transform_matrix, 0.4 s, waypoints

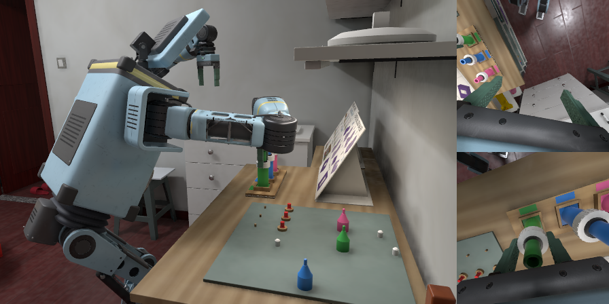R 473 -240 118, -1 0 -100, 85 53 0, 50. L 484 120 403, 0 0 -100, 0 100 0, 110. Base. Camera -384 -1179 476, 58 78 -24, 80 -60 -3
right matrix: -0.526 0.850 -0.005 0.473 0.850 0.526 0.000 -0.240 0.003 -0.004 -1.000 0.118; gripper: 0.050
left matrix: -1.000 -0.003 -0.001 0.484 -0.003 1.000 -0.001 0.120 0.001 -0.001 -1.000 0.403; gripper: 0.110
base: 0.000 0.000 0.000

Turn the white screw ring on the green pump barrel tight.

right matrix: -0.075 0.997 -0.002 0.473 0.997 0.075 0.002 -0.240 0.002 -0.002 -1.000 0.118; gripper: 0.041
base: 0.000 0.000 -0.001
